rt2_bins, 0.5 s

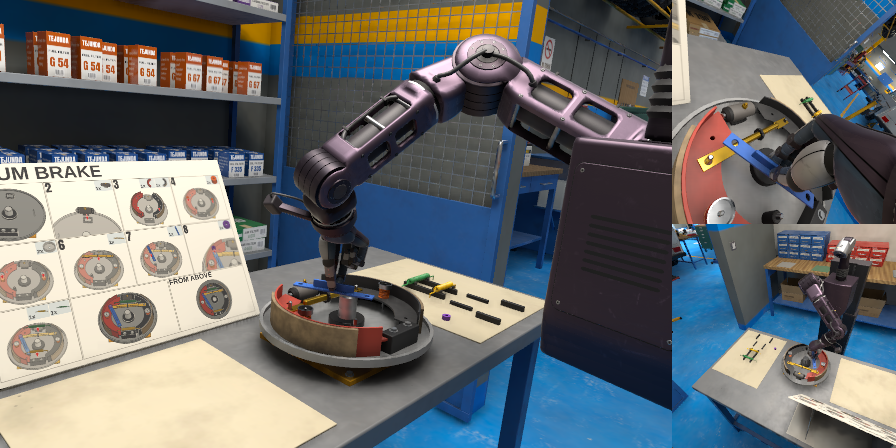R 466 57 113, 1 -3 -100, 51 -86 3, 0, tips 13 34 105, 20 45 106, 6 46 105, -8 36 47, -18 35 42. Base. Camera -137 550 378, 76 -61 -22, -61 -79 8

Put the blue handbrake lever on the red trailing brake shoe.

0 128 141 113 129 128 121 255 128 128 128 128 128 128 128 128 128 128 128 128 128 128 128 128 128 128
